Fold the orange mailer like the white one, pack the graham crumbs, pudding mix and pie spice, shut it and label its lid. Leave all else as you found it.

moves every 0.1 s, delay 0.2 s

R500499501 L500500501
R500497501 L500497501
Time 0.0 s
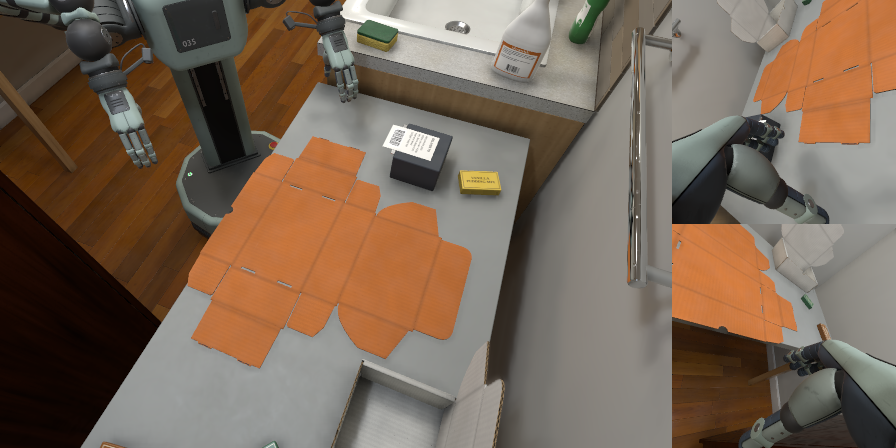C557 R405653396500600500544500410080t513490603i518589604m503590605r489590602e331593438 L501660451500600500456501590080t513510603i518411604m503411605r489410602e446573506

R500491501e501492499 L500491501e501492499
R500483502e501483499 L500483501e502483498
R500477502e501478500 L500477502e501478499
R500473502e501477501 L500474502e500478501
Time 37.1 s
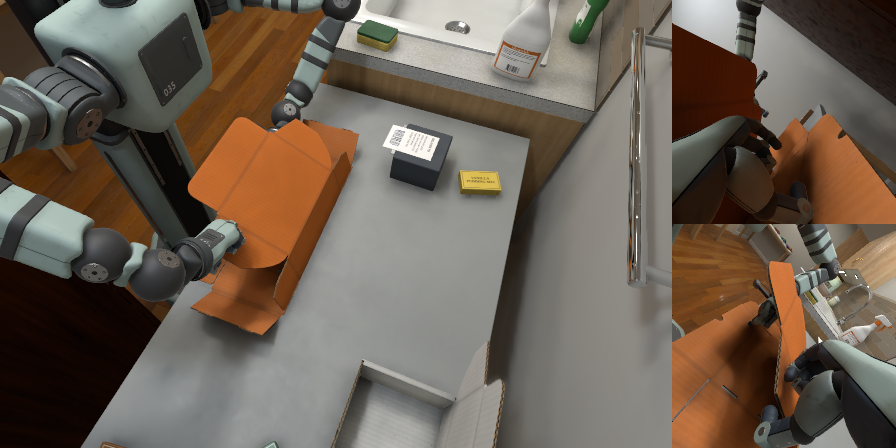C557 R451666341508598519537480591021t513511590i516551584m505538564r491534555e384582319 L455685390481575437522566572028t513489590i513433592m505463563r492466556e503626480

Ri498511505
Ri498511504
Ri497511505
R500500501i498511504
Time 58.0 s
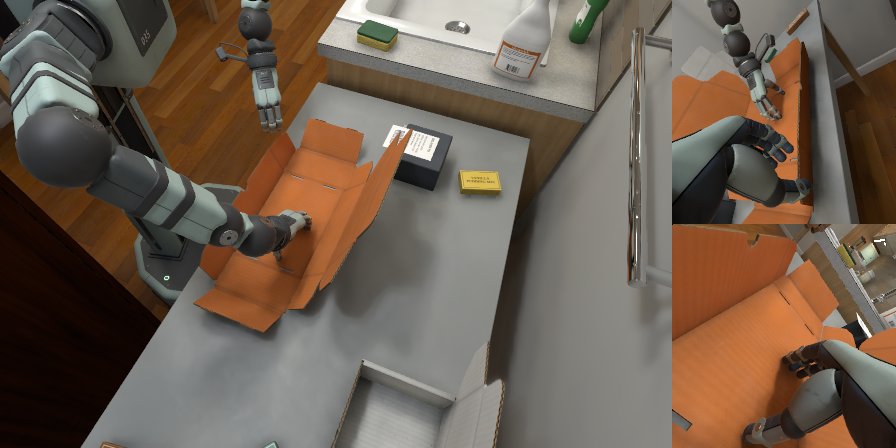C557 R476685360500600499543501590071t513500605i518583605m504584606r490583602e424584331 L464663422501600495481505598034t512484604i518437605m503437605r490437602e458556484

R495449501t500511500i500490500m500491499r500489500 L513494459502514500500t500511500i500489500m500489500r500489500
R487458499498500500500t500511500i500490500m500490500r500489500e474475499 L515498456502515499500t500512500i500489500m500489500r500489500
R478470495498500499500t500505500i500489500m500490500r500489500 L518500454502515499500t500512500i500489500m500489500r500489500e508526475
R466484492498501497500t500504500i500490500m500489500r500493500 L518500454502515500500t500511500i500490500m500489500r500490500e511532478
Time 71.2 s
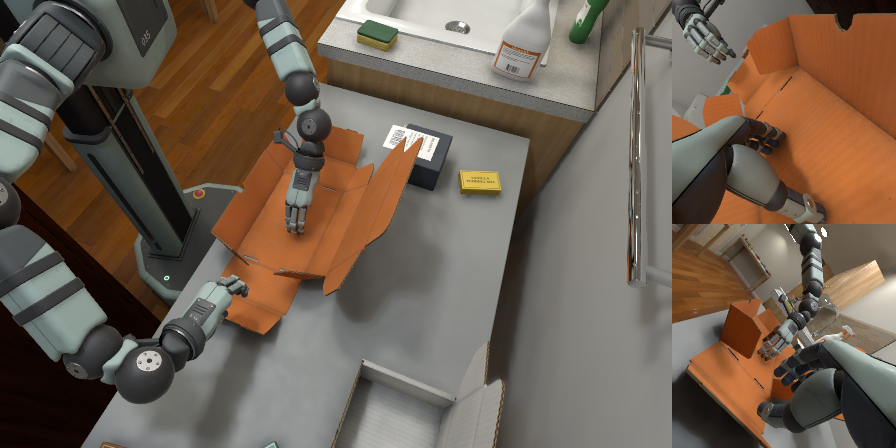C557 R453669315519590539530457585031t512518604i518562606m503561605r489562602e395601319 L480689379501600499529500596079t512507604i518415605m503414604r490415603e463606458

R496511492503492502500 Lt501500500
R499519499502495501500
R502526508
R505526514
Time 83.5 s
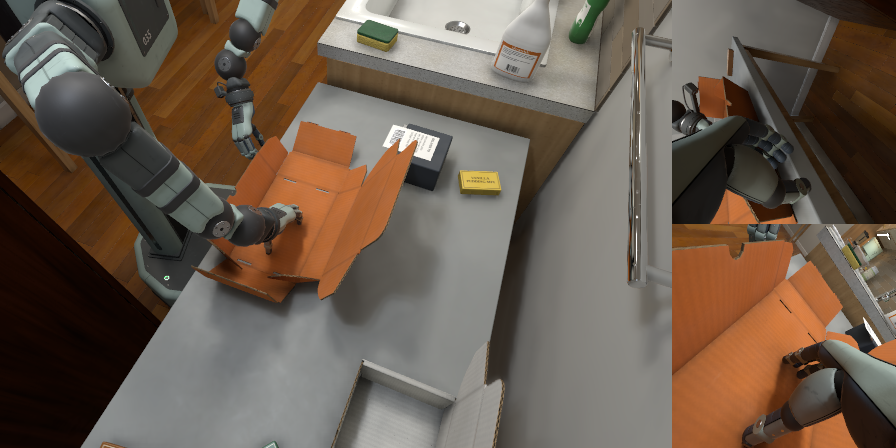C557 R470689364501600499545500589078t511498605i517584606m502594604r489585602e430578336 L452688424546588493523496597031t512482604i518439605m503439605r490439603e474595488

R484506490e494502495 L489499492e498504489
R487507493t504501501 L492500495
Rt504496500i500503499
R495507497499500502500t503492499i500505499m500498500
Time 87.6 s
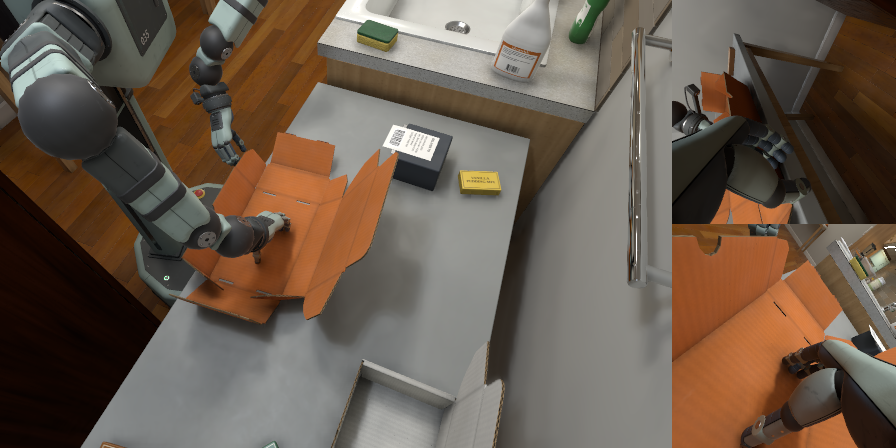C557 R466689360501600499538500592077t513493604i517585606m504581603r489585602e428579335 L443687419547588496517495598031t512482604i518439605m503439605r490439603e472597476

hold
Rm498509503 L507500503499499500500
Rm498510502 L519501506499500501500
Rm498512502 L521500506498500501500
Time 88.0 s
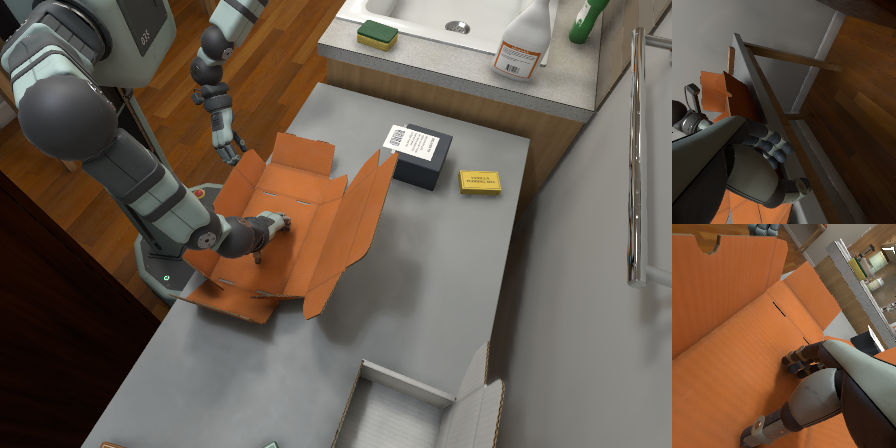C557 R466689360501600500538500592077t513493604i518585605m504580604r489585602e428579335 L443687419547588496516496599031t512482604i518439605m503439605r490439603e472596478

Rm498512502 L511499503
Ri499500501m498514502 Lr500500499
Rm498515502
R500500500500500500500m498516501 L500500500
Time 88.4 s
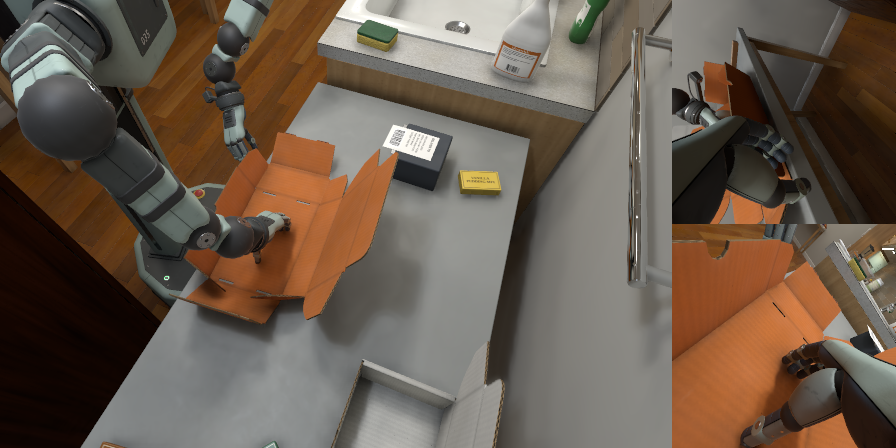C557 R466689360501600500538500593077t513493604i518585605m504580605r489585602e428579335 L449687421546589495516498599031t512482604i518439605m503439605r490439603e474595484

Rm497516500
Rm499503499
Rm501495500
Rm501493500
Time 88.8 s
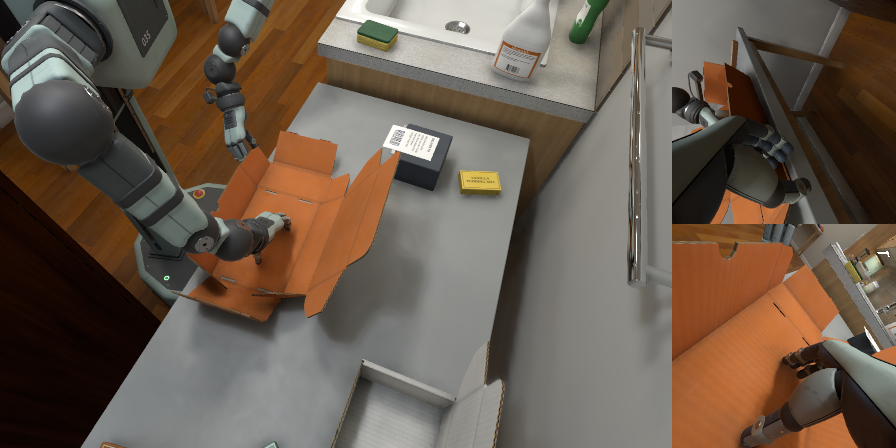C557 R467689360502600501538498593080t513493604i517585606m502595606r489585602e428579334 L450687421546589495516498599031t512483604i518439605m503439605r490439602e474595484

R497502500498500501500m502493500 L502498500498500501500
R495506499496500503500m501492500 L512494498494501504500
R493508498496500504500m501490500 L520490496489502506500
R493509498m502488501 L523490492485502507500r500500501
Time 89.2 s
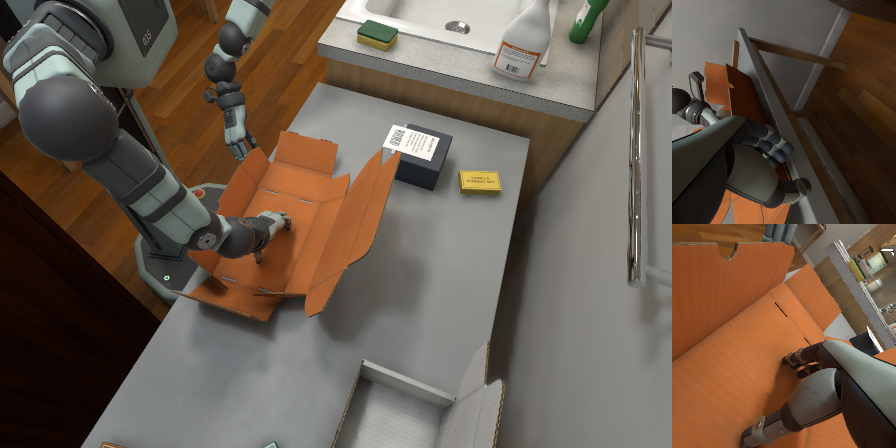C557 R466689360501600499538501593080t513493604i517585605m502593604r489585602e429578335 L452686420544590491516502599031t512483604i518439605m503439605r490439602e475595488

Rm503486502 L521490487485500508500
Ri502500500m503486503 L517489481488497510500r499499501
Rm503485503 L511488478492494512500r499499500
Rm503485503 L505488477495492514500
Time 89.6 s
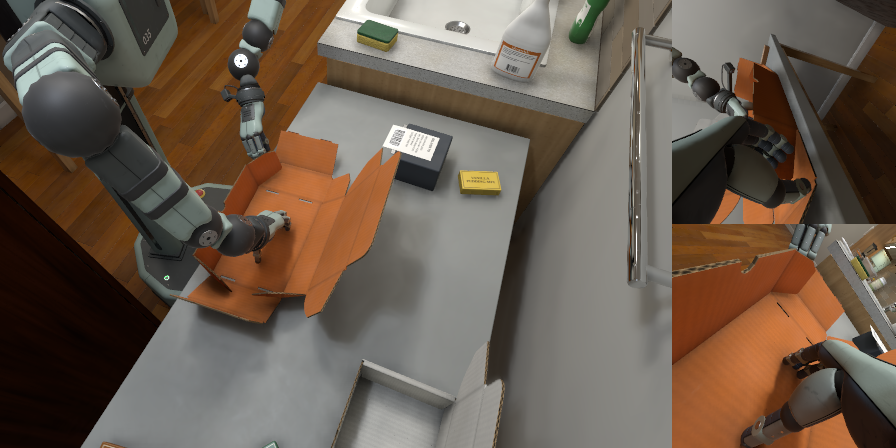C557 R466689360501600499538501593080t513493604i516585605m502590603r489585602e428578335 L460681414532591473515524596031t512483604i518439605m503439605r490439603e475598500

R494508497496500503500i502499499 L499489478499493514500
Rt500501500m502487503 L496490479503495513500
L494490481507497511500
Rm501489503 L491491480511501509500
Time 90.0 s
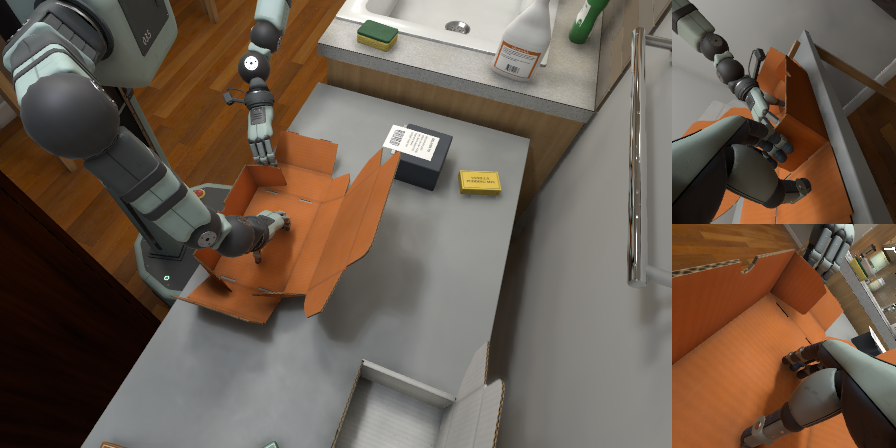C557 R466689360501600499538501593079t513493604i518585605m504585604r489585602e428578335 L461677406518594472501528596031t512483604i518439605m503440605r489438602e475595494

Ri499501501m501490504 L488493480514504508500e491480465
Rt500499500 L485494480516504507500e489483464
L488497487511503504500
L500501502499500499500i500498501
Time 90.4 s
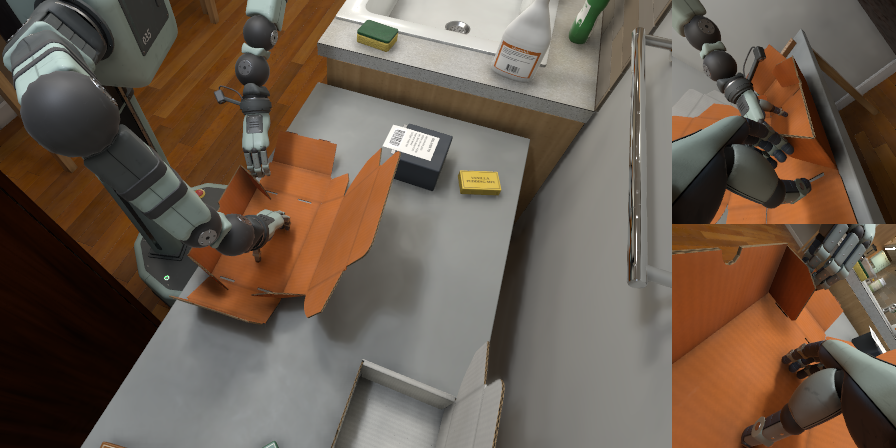C557 R466688360501600499537501593079t513494604i518586605m504584605r489585602e428578335 L455674397503600492500508600030t512483604i518440605m503439605r489438602e472586480

Rm501490503 L510503515489497495500
L513505520486496494500
R495510497 L512507520486496493500
L508509518488499491500
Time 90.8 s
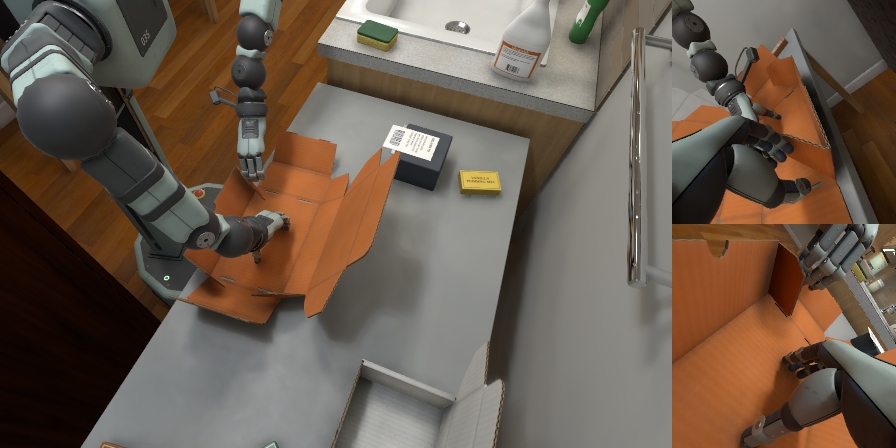C557 R466688360502600499537500593079t513493604i518585605m504585605r489585602e428578335 L457674399507599485499515599031t512483604i518438606m503439605r489438602e474589487

Rm501492502 L507508517492501491500i500501500
L511505516497500493500i500501499
Rm501492502 L517501515499498497500
Rm501493502 L525496514499493504500
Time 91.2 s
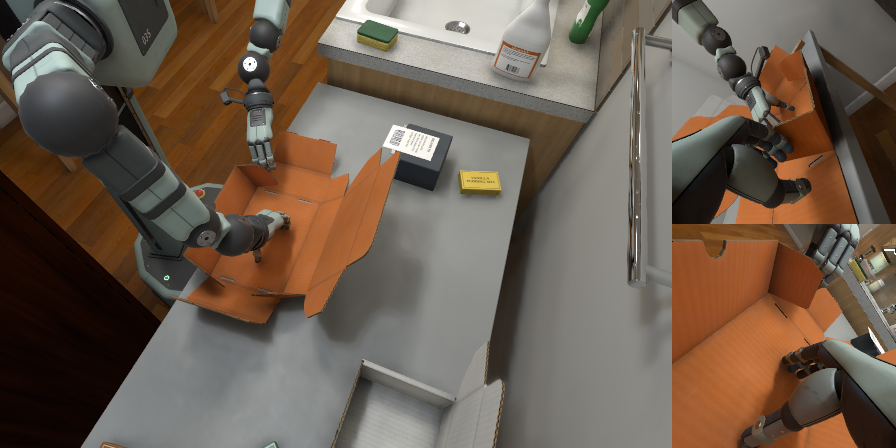C557 R466688360502600499537500593079t513493604i518585605m504584605r489585602e428578335 L463678408520593471500530595031t512483604i517439606m503439605r489438602e475597498

L531493514499488509500e498496522
L533492512498487511500
R495510496496501504500 L535492510498488510500
L538494506498491508500
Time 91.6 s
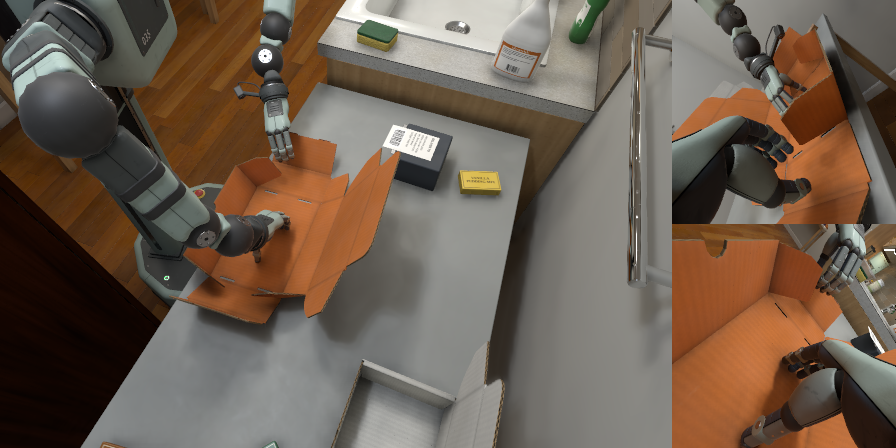C557 R466688360502600499537500593079t513493604i518585605m504584605r489585602e428578335 L473676413516594471486531594031t512483604i518439605m503439605r489438602e475595507

Rm501493503 L542498502499494505500
Rm501494503 L544501497
L546503494
Rm500494502 L548505492
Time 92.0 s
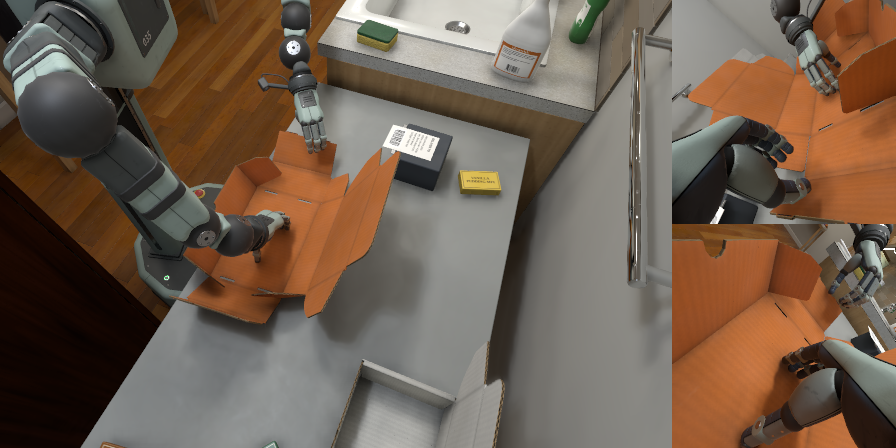C557 R466688360501600499538500593079t513493604i518585605m504584605r489585602e428578335 L491674416510595470471531591031t512483604i518439605m503439605r489438602e474594508

L540504493
L521501497
hold
L499500500
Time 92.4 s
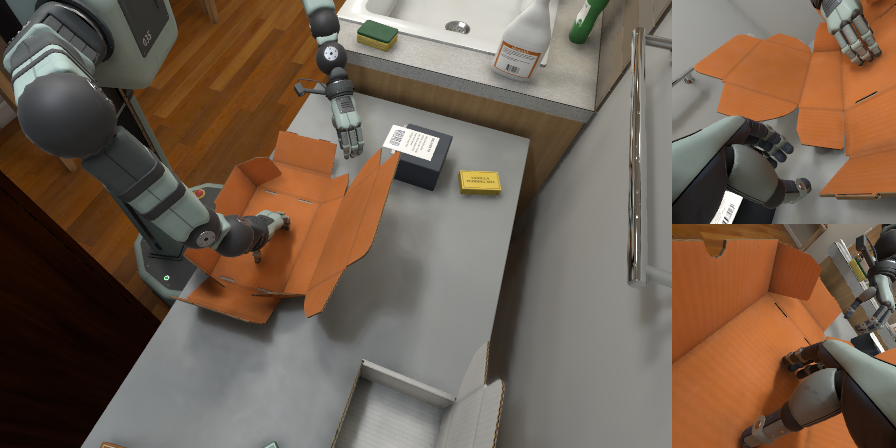C557 R466688360501600499538500593079t513493604i518585605m504585605r489585602e428578335 L509675413510595471472531591031t512483604i518439605m503439605r489438602e475597502

Rm500494503
hold
hold
L499501499
L499501498
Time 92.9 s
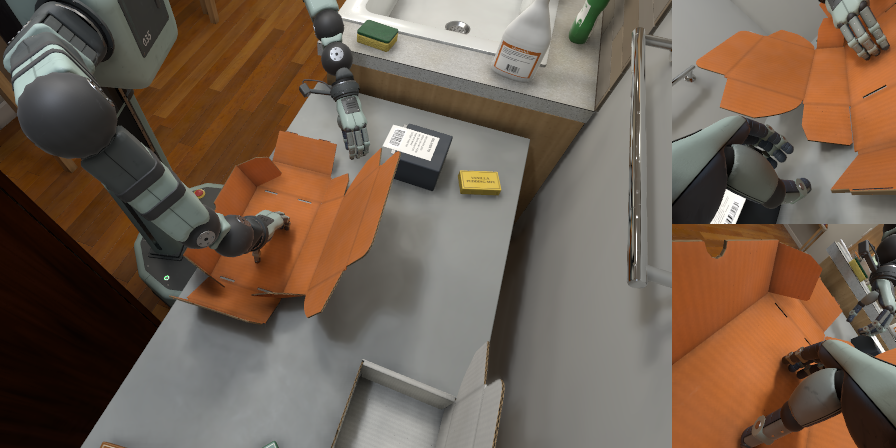C557 R465688360501600499538500593079t513493604i518585605m504585605r489585602e428578335 L510675413510595470472531591031t512483604i518439605m503439605r489438602e475597502

Rm500494503
hold
hold
L504516496
Rm500495502 L506530491500499501500e500529487
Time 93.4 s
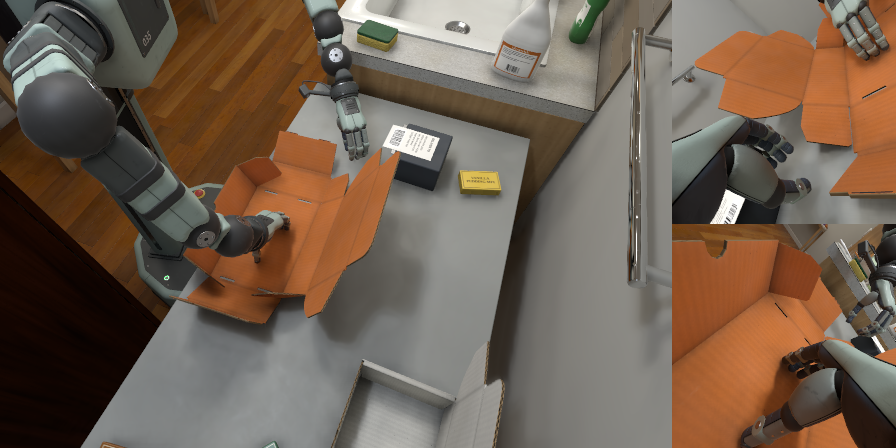C557 R465688360501600499538500593079t513493604i518585605m503585605r489585602e428578335 L509675412510595470472531591031t512483604i518439605m503439605r489438602e475598502

L500525480
L493513473
L483507476500500499500
L476503487
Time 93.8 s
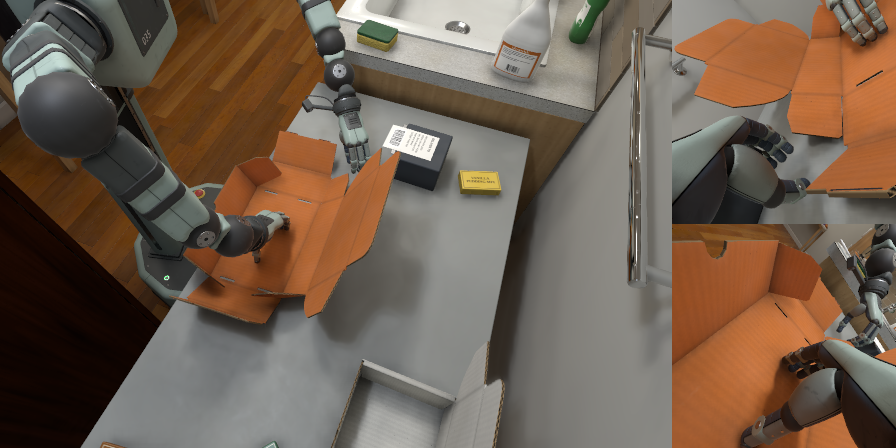C557 R466688360501600499538500593079t513493604i518585605m504585605r489585602e428578335 L509685404509595470471531590031t512483604i517439605m503439605r489438602e475607494

L474494498500502499500
L475486506500503497500
L477483509500503494500i501500501
Rm500495503 L476488510499504493500
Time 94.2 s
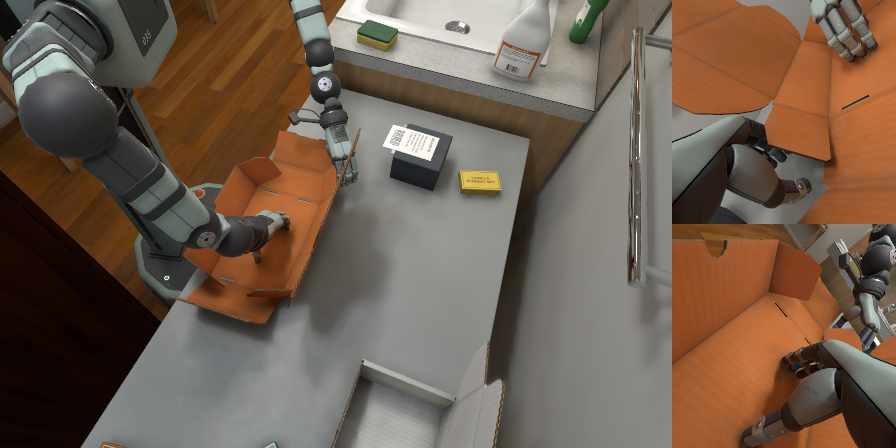C557 R465689360501600499538500593079t513493604i518585605m503585605r489585602e428578335 L501684402511595470472532591031t512483604i517439605m503439605r489438602e475604495

L473493508499507490500e500496512
L473496504500509487500
L476494493503509487500
L480490482506509489500
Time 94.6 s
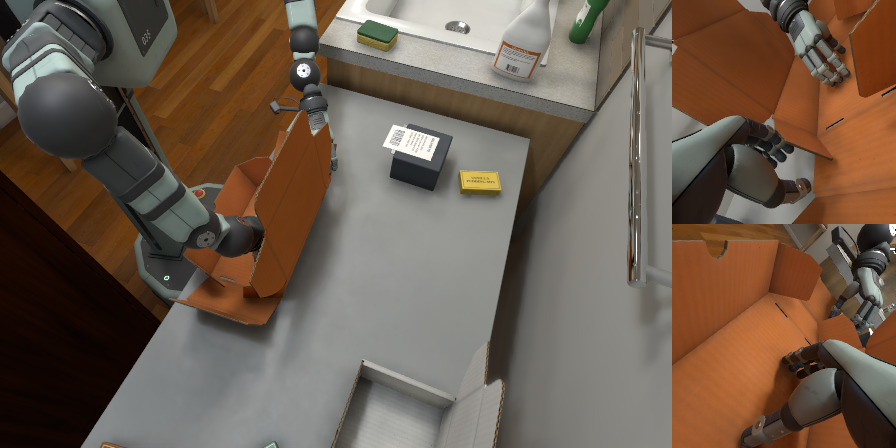C557 R465688360501600499538500593079t513493604i518585605m503585605r489585602e428578335 L490679405521592468484536592031t512483604i518439606m503439605r489438602e475600500

L486490475507507491500
L492492471506504493500i500500499
L497495470505501496500
L501499470504498498500
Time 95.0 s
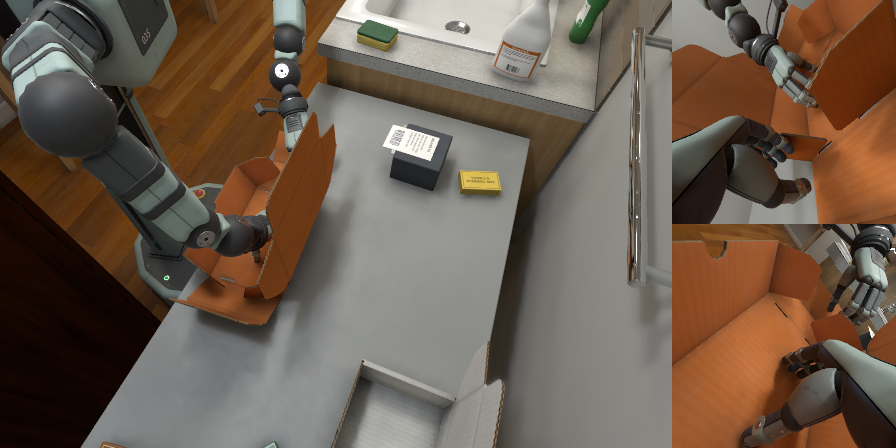C557 R465688360501600499538500593079t513493604i518585605m503585605r489585602e428578335 L483675398532591472500529596031t512483604i518439606m503439605r489438602e474594488

L506503470503497499500i500499500e493507470
L508505475503497499500e494511477
Rm500496503 L502501495501499500500e499504495
L496497513498501501500
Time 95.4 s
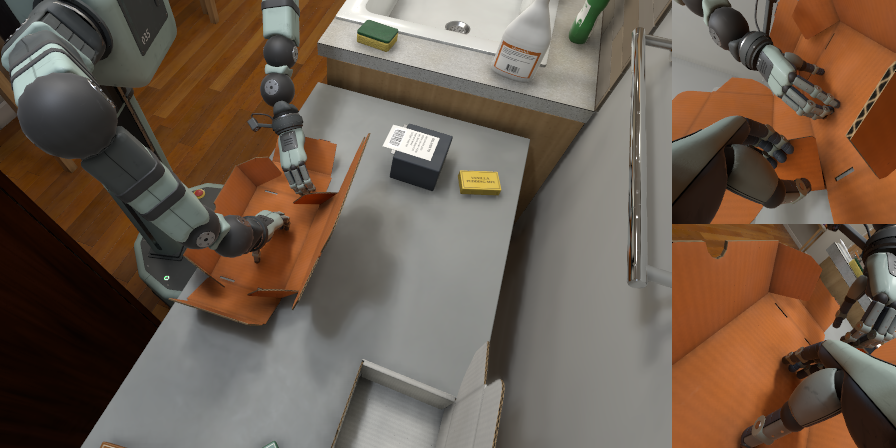C557 R465688360501600500538500593079t513493604i518585605m503585605r489585602e428578335 L484676385536591478499523597031t512483604i518439605m503439605r489438602e472595475

L495496523497502501500
Rm500494502 L495497524497503501500
L498499523498503500500m500499500
L501502523498502501500
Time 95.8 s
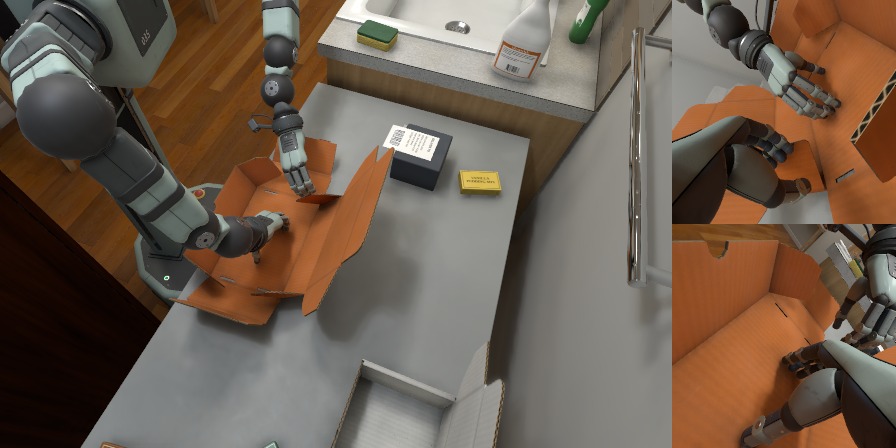C557 R465688360501600500538500593079t513493604i518585605m503585606r489585602e428578335 L483674390534591476500526597031t512483604i518439605m503439605r489438602e474593483

L504505522497499504500
L504505522495496506500
L496497520496496506500m501500500
L489488516497497504500
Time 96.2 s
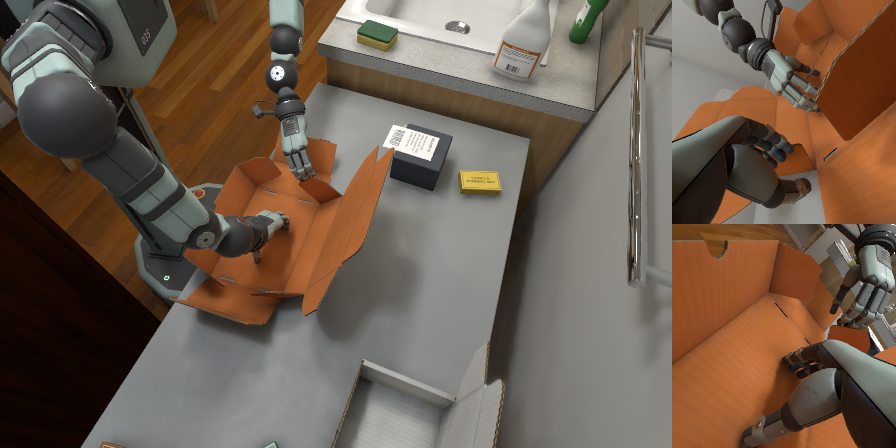C557 R465689360501600500538500593079t513493604i518585605m503586605r489585602e428578335 L483675400531591472500530595031t512483604i518439605m503438605r489438602e475595493

L491490509498498502500m500501500
hold
Rm501495503
hold
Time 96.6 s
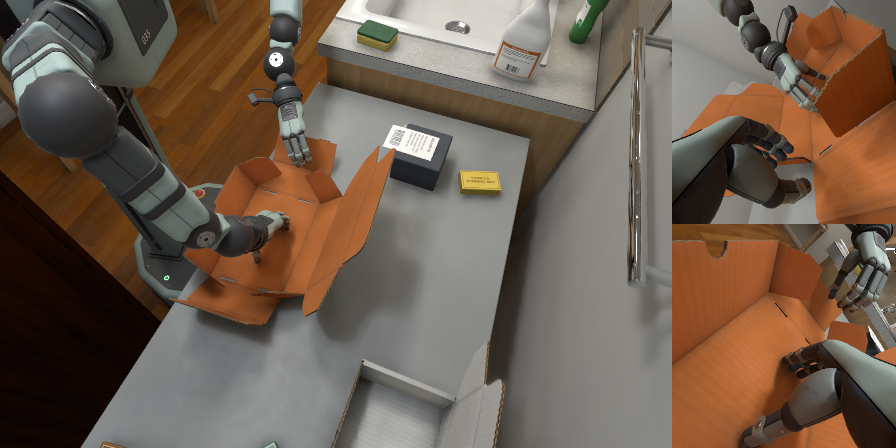C557 R465689360501600499538500593079t513493604i518585605m503585605r489585602e428578335 L480672405527591469494534594031t512483604i518439605m504439605r489438602e475593499

hold
hold
L497488505500502501500e499493510
L494478511499504502500
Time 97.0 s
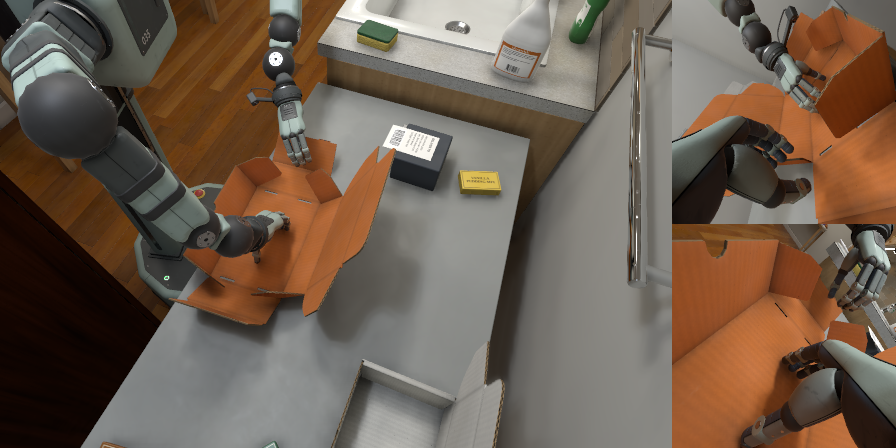C557 R465688360501600499538500593079t513493604i518585605m504585605r489585602e428578335 L480672405527591469494534594031t512483604i518439605m503439605r489438602e475593498

L497483516498509504500
L502495519498514506500
L505501521497515507500
L506502523497515507500
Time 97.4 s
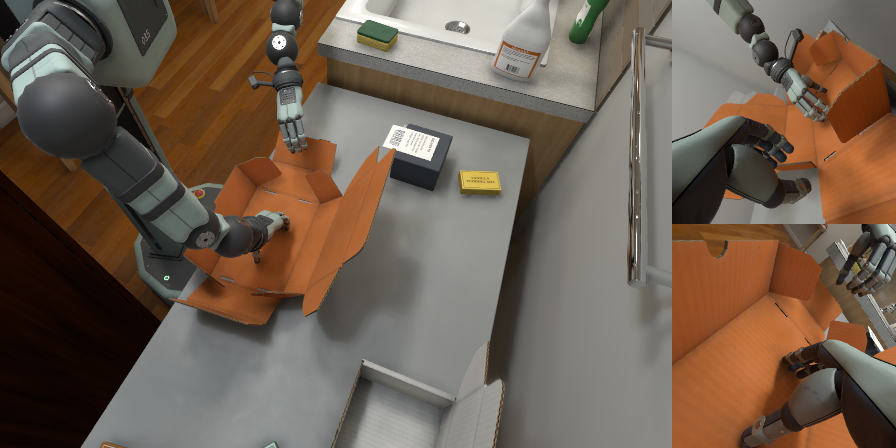C557 R465688360501600499538500593079t513493604i518585605m503585605r489585602e428578335 L479666413515592463507536593031t512483604i518439605m503439605r489438602e474588508

L506502523497516507500
L505503522497516507500
L505504522497516507500
L505505521497515507500
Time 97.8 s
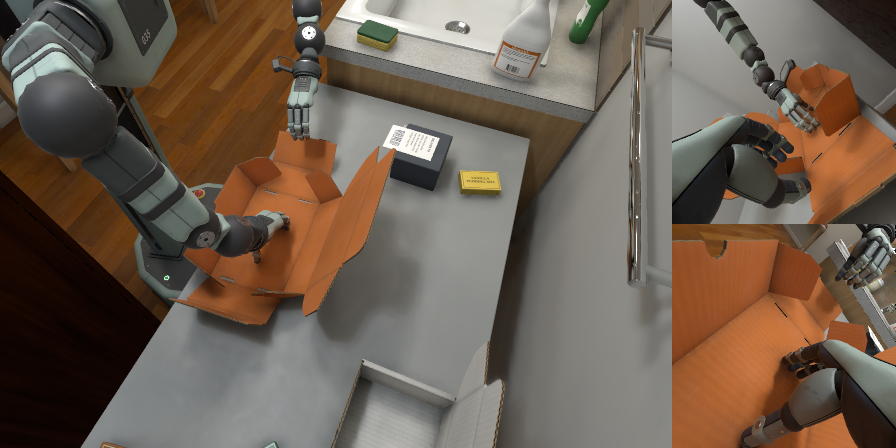C557 R465688360501600499538500593079t513493604i518585605m504585605r489585602e428578335 L481667422496590457524542587031t512483604i518439605m503439605r489438602e473591515

L505509519498513506500
L503515515498511505500
Rm500496502 L499522504
L497527492
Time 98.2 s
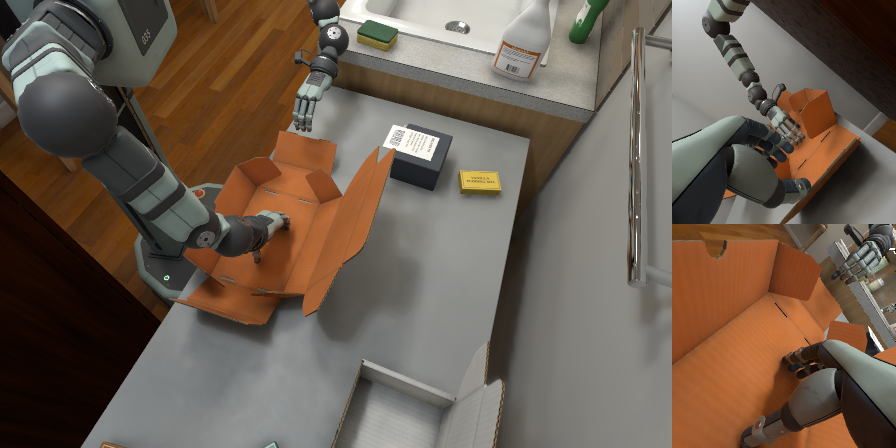C557 R465688360501600499538500593079t513493604i518585605m504585605r489585602e428578335 L482671430482588456535548581031t512483604i518439605m503439605r489438602e473597516

L495526484
L494520482
L496511489
L498503496
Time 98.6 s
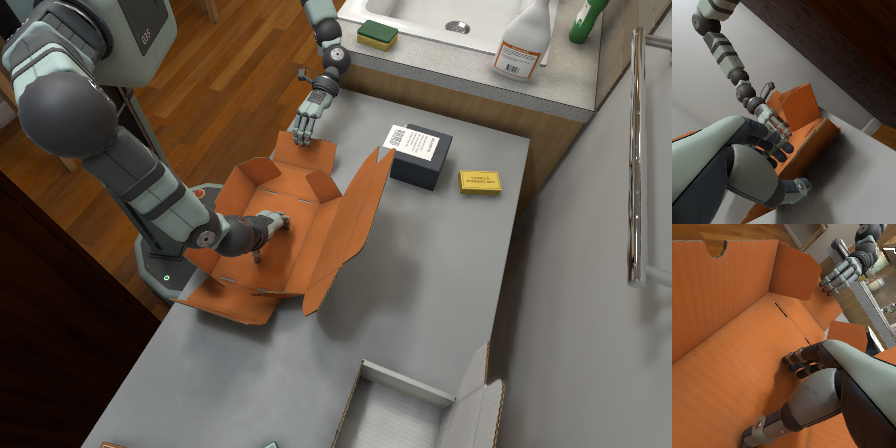C557 R465689360501600499538500593079t513493604i518585605m503585605r489585602e428578335 L480682424480588456536548580031t512483604i518439605m503439605r489438602e474606510

hold
hold
hold
hold
L501500500
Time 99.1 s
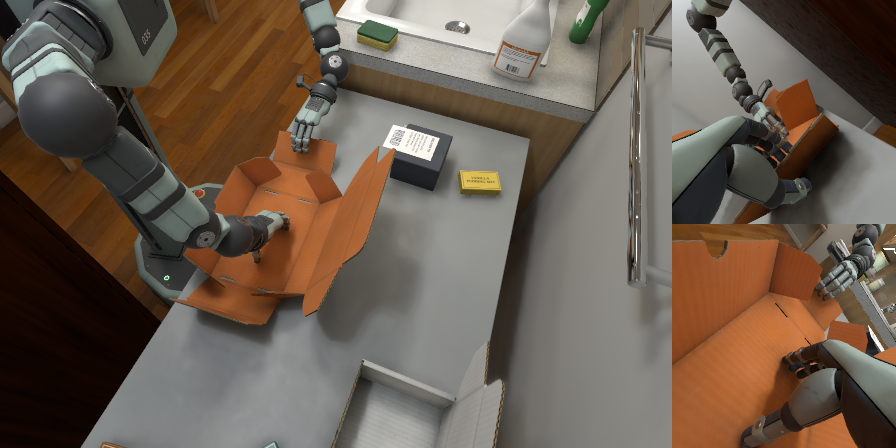C557 R465689360501600499538500593079t513493604i518585605m503585605r489585602e428578335 L480682423481588456536548580031t512483604i518439605m503439605r489438602e475607509

L501500501
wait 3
Lt500496500i500503500m500504500r500504500
Lt500495500i500504500m500505500r500506500
Lt500495500i500504500m500505500
